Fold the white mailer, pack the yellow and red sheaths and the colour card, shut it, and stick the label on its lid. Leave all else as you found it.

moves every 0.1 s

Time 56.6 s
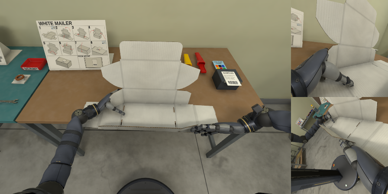C551 R568631296442535426438540567029t555604575i526643597m504653602r483644598l460621588e636555261 L473645356587548509487542410096t529511623i521392623m504394625r488393622l472395602e424627253 E500552

R488489531i500501500e494503516
R481490528e493504517 Lt469509493
R474493522i502502499e491499522
R470495517501499500500i502499501
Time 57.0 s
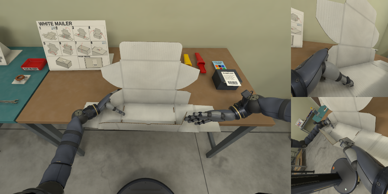C551 R560627307442535426438540567029t555604575i525643599m504653602r483644598l460621588e632556270 L473645356587548509487542410096t528511623i521392623m504394625r488393622l472395602e424627253 E500552

R467498510501495500500i503502498 Lt468509493
R465502503500491500500
R468507493500487500500i502504494
R474510486500484500500 Li501498499
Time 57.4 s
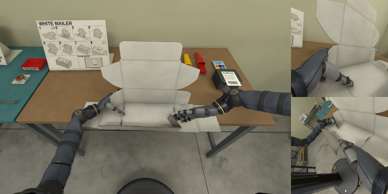C551 R547628308452535420430540559029t555604575i527643598m504653602r483644598l460621587e626557281 L473645356588548509487542410096t528511623i521392623m504394625r488393622l472395602e424627253 E500552

R485508489500489500500
R497503500500498500500i499500499
R514500520500509500500i499500500 Lt467509492
R531498535499516500500i499500500
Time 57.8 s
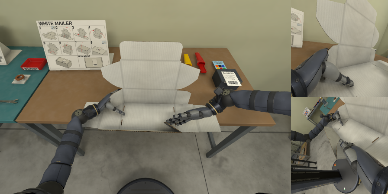C551 R544629306458535416426539554028t555604575i527641600m505653602r483644598l460621587e625559284 L473645356587548509487542410096t528511623i521392623m504394625r488393622l472395602e424627253 E500552

R547498531499516500500i500500499 Lt466509492
R556499519500513500500
R560501512500510500500i500500499 Lt467509492
R556502510500507500500i501504495
